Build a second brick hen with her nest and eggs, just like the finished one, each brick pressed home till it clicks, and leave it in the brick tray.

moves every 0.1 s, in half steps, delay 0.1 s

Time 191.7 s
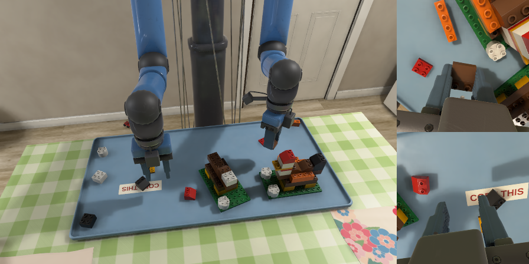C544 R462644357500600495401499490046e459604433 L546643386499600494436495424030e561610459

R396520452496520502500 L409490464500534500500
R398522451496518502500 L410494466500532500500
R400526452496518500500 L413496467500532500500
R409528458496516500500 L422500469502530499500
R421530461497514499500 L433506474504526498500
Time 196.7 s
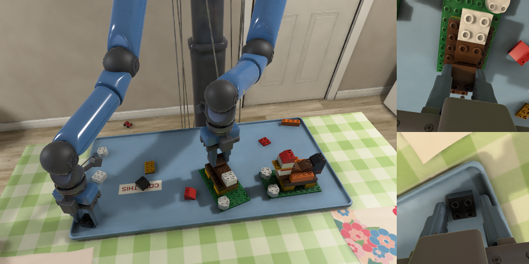C544 R419663338498599490402500517046e443592416 L511646373500600500408500461030e546600440

hold
hold
hold
L498508496
L498512496
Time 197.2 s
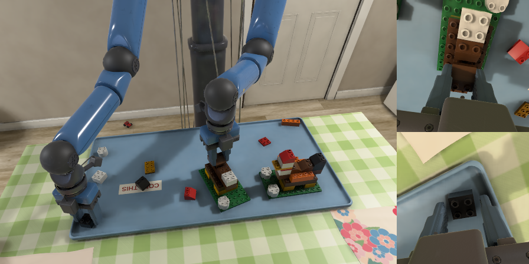C544 R419663338498599489402500518046e443592416 L511645373500600500408500461030e545600440

L498512496
L500510496
L500512496
L500514496
L500514494
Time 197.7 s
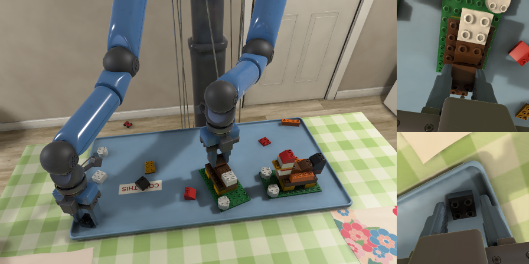C544 R419663338498599489402500517046e443592416 L511647373500600500408500461030e546601440

L498518494
L498526496
L500534496
L500534496
hold
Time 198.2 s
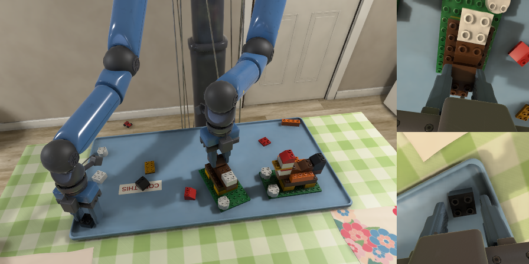C544 R420662339498599489402500517046e443592416 L511647373500600499408500461030e545600440

L500524496
L500516496
L500514496
hold
hold
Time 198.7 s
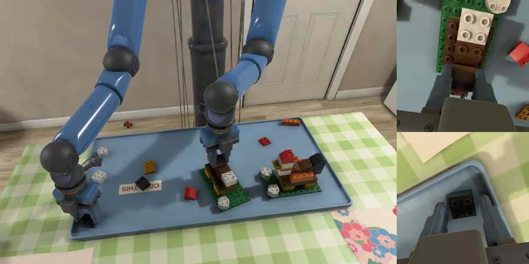C544 R419663338498599489402500518046e443592416 L511647373500600500408500461030e546601440

L500506496
L500502496
L499502492503500501500
L499504492
L500506494503500501500
